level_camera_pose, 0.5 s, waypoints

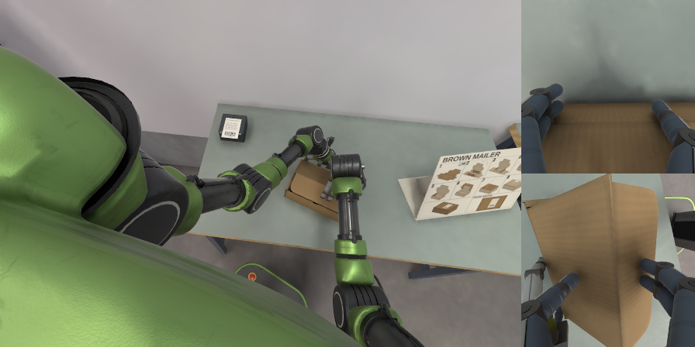R 257 803 363, -4 100 -8, -46 -9 -88, 75, tips 0 -45 145, 12 47 146, -12 47 146. L 261 898 511, 14 97 22, 84 0 -54, 112, tips 0 65 146, 12 -63 147, -12 -64 146. Base. Camera 969, 0 89 46, 100 0 0
R564701341496600492454491412075t500500500i500500500m500500500 L565725378514597522584500446112t500500500i500500500m500500500 B500500500

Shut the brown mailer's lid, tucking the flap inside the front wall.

R566709344502600504454505411060i500495501m500493501
